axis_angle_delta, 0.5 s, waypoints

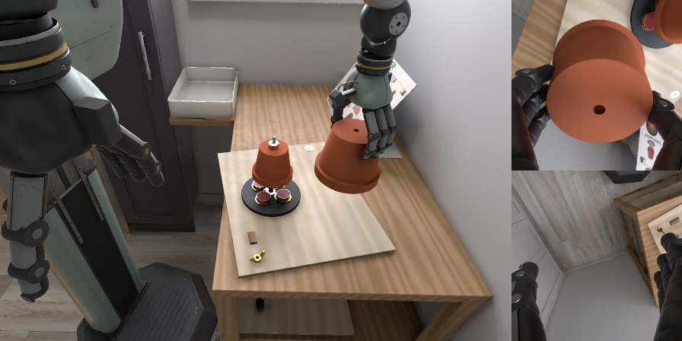R 376 -280 409, -1 0 -100, 0 100 0, 126, tips 0 -75 145, 23 74 147, 0 74 147, -23 74 147. L 627 158 276, 1 0 -100, -74 67 -1, 99, tips 0 61 145, 23 -50 146, 0 -55 147, -23 -51 147. Base. Camera 587 -430 642, -22 73 -64, 95 30 1

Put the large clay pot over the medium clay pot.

right position: -0.1 0.0 0.0; rotation: -0.57 -0.82 0.01 0.3; thumb: 0.0 0.0 0.0; index: 0.0 0.0 0.0; middle: 0.0 0.0 0.0
left position: -11.6 3.2 7.0; rotation: -0.12 0.88 -0.47 0.9; gripper: 8.4; thumb: 0.0 -3.4 -0.1; index: 0.0 2.0 -0.1; middle: 0.0 2.1 0.0; ring: 0.0 1.8 -0.1
base: 0.0 0.0 0.0
